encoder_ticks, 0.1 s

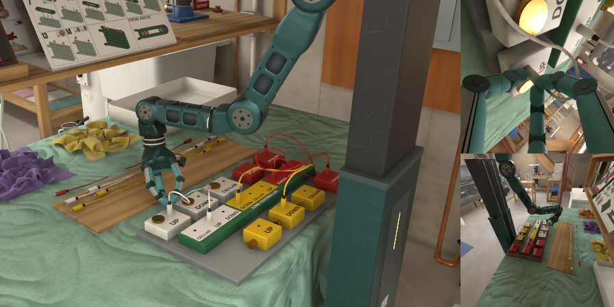R joints -18 19 73 7 -99 -129, 356 197 870, -65 40 -64, -54 35 76, 11, tips 0 -23 152, 8 5 149, -7 4 149. Torso joints 774. Base. Camera -465 1075 1549, 53 -74 -42, -81 -59 2
1839,2266,2881,2132,923,581,11,0,-23,152,8,5,149,-7,4,149,774,0,0,2048

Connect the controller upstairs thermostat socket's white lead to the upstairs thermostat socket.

1838,2264,2886,2132,921,583,0,0,-23,152,-4,-2,141,4,-2,141,774,0,0,2048
